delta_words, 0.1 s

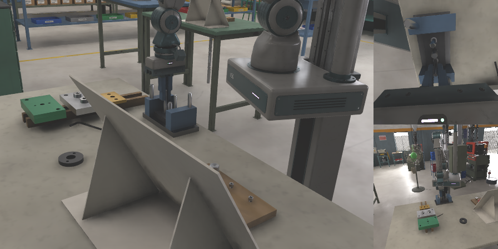R -53 391 1102, 0 100 0, -82 0 -57, 9. Base. Camera 1294, 1 40 92, 100 -3 0

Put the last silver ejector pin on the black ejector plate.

R down 1 open 15 B500500500
